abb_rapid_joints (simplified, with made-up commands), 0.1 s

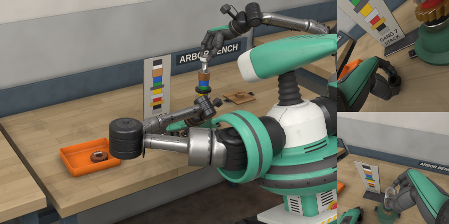R joints 148 41 -90 107 -87 69 -93, 551 -4 299, 4 49 -87, 100 -8 0, 18, tips 15 23 124, 15 67 125, 7 45 63, -10 43 56, -22 42 51. L joints 114 55 -95 139 51 -94 101, 480 140 15, 1 0 -100, -95 -30 -1, 30, tips 15 -24 124, 24 -69 125, 6 -69 125, -10 -42 56, -22 -42 51. Torso joints 76. Base. Camera -769 1017 957, 74 -49 -47, -54 -84 2
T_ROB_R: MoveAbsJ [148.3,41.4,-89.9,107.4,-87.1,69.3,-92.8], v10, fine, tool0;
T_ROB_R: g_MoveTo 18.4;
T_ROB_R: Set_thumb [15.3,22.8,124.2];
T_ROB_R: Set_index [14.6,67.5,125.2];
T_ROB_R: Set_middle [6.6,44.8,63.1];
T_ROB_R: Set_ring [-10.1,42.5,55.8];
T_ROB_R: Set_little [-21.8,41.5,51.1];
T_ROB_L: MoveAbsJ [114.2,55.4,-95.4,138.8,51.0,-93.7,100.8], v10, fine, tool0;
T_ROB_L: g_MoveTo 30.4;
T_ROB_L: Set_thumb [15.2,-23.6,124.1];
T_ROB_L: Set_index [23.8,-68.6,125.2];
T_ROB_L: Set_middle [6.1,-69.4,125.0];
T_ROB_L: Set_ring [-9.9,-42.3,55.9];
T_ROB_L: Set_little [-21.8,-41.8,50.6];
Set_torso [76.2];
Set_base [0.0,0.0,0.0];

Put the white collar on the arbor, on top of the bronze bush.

T_ROB_R: MoveAbsJ [148.1,41.5,-90.0,107.7,-87.4,69.0,-92.6], v20, fine, tool0;
T_ROB_R: g_MoveTo 3.5;
T_ROB_R: Set_thumb [17.3,45.4,118.2];
T_ROB_R: Set_index [18.1,45.5,118.3];
T_ROB_R: Set_middle [6.6,44.8,63.0];
T_ROB_R: Set_ring [-10.6,42.1,55.8];
T_ROB_R: Set_little [-21.3,41.0,51.8];
T_ROB_L: MoveAbsJ [114.1,55.4,-95.4,138.8,51.0,-93.7,100.8], v10, fine, tool0;
T_ROB_L: g_MoveTo 15.7;
T_ROB_L: Set_thumb [17.3,-45.5,118.2];
T_ROB_L: Set_index [22.3,-57.0,122.2];
T_ROB_L: Set_middle [6.0,-58.7,121.7];
T_ROB_L: Set_ring [-10.0,-42.6,55.8];
T_ROB_L: Set_little [-21.2,-41.0,51.0];
Set_base [0.1,-0.1,0.0];
